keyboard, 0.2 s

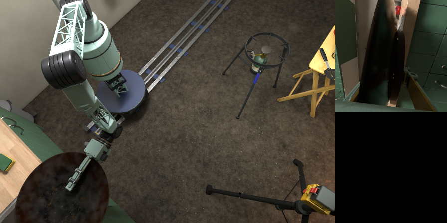R -576 1048 73, -48 -2 -88, -1 100 -2, 54. Base. Camera 1981, -9 91 40, 100 10 0

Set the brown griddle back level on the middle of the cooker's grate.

> f3 i1 l1 x17
